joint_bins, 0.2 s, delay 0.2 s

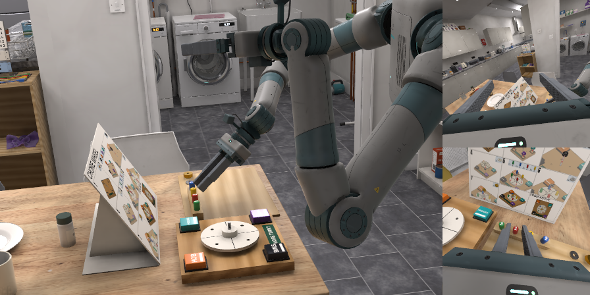R joints 64 40 -99 113 9 -54 -101, 658 -106 91, 71 30 -64, 39 -92 0, 30. L joints 40 27 12 137 -108 87 0, 573 206 539, 70 -70 -14, -71 -70 -11, 128. Torso joints 754. Base. Camera 484 1402 738, 7 -94 -33, -100 -5 -6

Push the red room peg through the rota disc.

126 126 128 122 127 132 128 60 128 128 128 128 128 128 128 255 128 128 128 128
